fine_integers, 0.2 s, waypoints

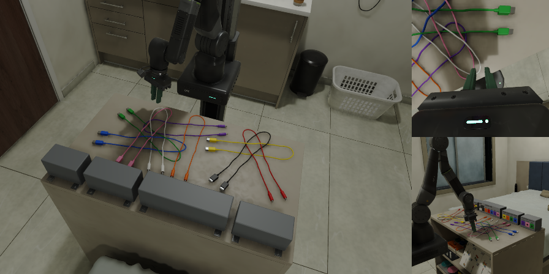R 355 -148 913, 16 -6 -98, -37 -93 0, 20. Base. Camera 1232 287 1739, -66 -15 -74, -30 95 7
35540,-14828,91280,30423,-5819,2704,1959,0,0,0

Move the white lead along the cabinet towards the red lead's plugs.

35772,-14753,89817,30423,-5818,2706,959,-10,14,6
